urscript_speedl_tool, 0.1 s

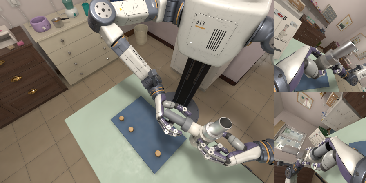R 144 458 171, 82 -4 -57, -55 19 -81, 62, tips 15 8 124, 23 85 126, 6 85 125, -10 41 66, -21 39 59. L 207 451 121, -70 18 69, 68 -12 73, 44, tips 10 -15 124, 24 -74 125, 7 -76 125, -10 -42 56, -22 -41 51. Base. Camera 1529, -3 83 56, 100 4 0

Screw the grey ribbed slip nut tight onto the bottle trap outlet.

speedl(in_tool([0.002, 0.014, 0.000, -0.04, 0.02, -2.03]), a=5) # right
rq_move(89) # right
set_thumb([0.000, 0.000, 0.000]) # right
set_index([0.000, 0.000, 0.000]) # right
set_middle([0.000, 0.000, 0.000]) # right
set_ring([0.000, 0.000, 0.000]) # right
set_little([0.000, 0.000, 0.000]) # right
speedl(in_tool([0.000, 0.000, 0.000, 0.00, 0.00, 0.00]), a=5) # left
rq_move(178) # left
set_thumb([0.000, 0.000, 0.000]) # left
set_index([0.000, 0.000, 0.000]) # left
set_middle([0.000, 0.000, 0.000]) # left
set_ring([0.000, 0.000, 0.000]) # left
set_little([0.000, 0.000, 0.000]) # left
set_base([0.000, 0.000, 0.00])
